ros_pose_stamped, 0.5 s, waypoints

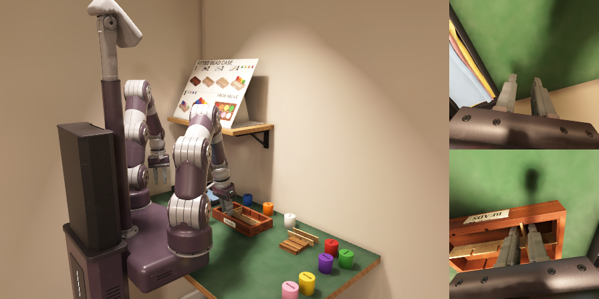R 399 46 39, 20 -1 -98, 0 100 -1, 18. L 287 394 102, 3 -3 -100, -86 51 -4, 27. Base. Camera -412 -913 613, 62 75 -24, 77 -64 0
right_pose: {position: {x: 0.3989, y: 0.0461, z: 0.0391}, orientation: {x: -0.001, y: 0.995, z: -0.004, w: 0.102}}
right_gripper: {position: 0.0181}
left_pose: {position: {x: 0.2873, y: 0.3936, z: 0.1017}, orientation: {x: -0.496, y: 0.868, z: -0.019, w: 0.005}}
left_gripper: {position: 0.0273}
base: {forward: 0.0000, left: 0.0000, turn_left: 0.000}

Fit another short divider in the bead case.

right_pose: {position: {x: 0.3972, y: 0.0424, z: 0.0712}, orientation: {x: -0.001, y: 0.995, z: -0.004, w: 0.103}}
left_pose: {position: {x: 0.2871, y: 0.3933, z: 0.1019}, orientation: {x: -0.496, y: 0.868, z: -0.018, w: 0.005}}
